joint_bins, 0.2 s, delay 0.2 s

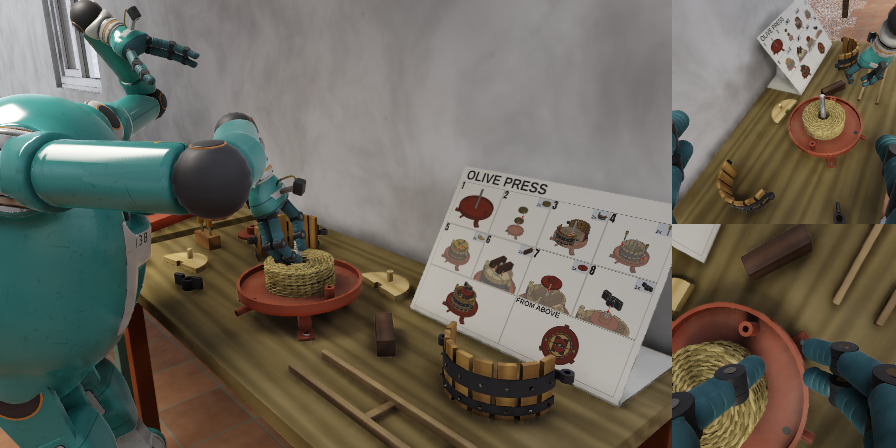R joints 86 56 -66 128 -110 91 33, 426 -109 984, 38 2 -93, -50 -83 -22, 26, tips 0 -22 145, 12 21 147, -12 21 147. L joints 46 86 63 140 -53 104 -55, 206 266 1300, 77 -40 -50, -57 -78 -25, 126, tips 0 75 145, 12 -74 147, -12 -74 147. Torso joints 477. Base. Camera 344 -1095 1338, 15 94 -30, 99 -17 -3

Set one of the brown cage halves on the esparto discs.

118 150 132 120 130 116 112 53 128 128 128 128 128 128 128 128 128 128 128 128 128 128 128 128 255 128 128 128 128 128 128 128 128 128 128 128 128 128
